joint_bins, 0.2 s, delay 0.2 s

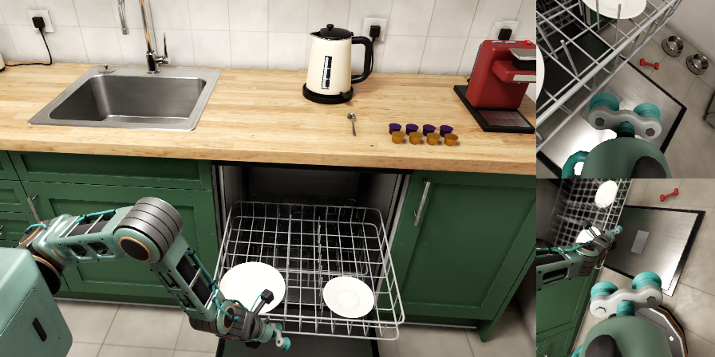R joints 130 40 89 118 57 -20 156, 473 -62 732, 32 56 -76, 55 -77 -33, 40. L joints 125 -16 4 110 24 20 -132, 613 231 417, 65 29 -71, 46 -88 7, 40. Torso joints 338. Camera 620 -362 1359, -6 80 -59, 100 8 0

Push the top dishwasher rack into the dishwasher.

128 128 128 128 128 128 128 255 126 137 117 128 124 130 123 255 128
